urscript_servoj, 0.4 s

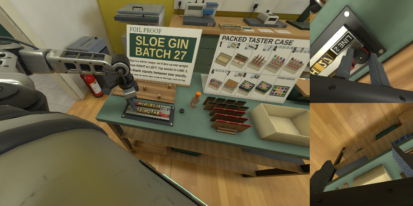R joints 154 85 -128 128 -70 107 -135, 286 -339 256, 0 0 -100, 0 100 0, 110. L joints 61 79 -79 126 -105 79 -167, 323 312 40, 1 0 -100, 58 82 0, 29. Torso joints 407. Base. Head 31 52. Camera 104 39 453, 53 32 -79, 52 -85 0
servoj([2.6954, 1.4888, -2.2366, 2.2425, -1.2154, 1.8745, -2.3626]) # right
rq_move(0) # right
servoj([1.0665, 1.3739, -1.3787, 2.2031, -1.8333, 1.3779, -2.9105]) # left
rq_move(188) # left
set_torso([0.407])
set_base([0.000, 0.000, 0.0000])
set_head([0.5498, 0.9071])

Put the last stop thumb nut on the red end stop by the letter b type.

servoj([2.6949, 1.4880, -2.2372, 2.2416, -1.2159, 1.8736, -2.3633]) # right
servoj([1.1056, 1.3369, -1.3339, 2.2133, -1.7815, 1.4564, -2.7312]) # left
set_base([0.000, 0.000, -0.0003])
set_head([0.5486, 0.9069])
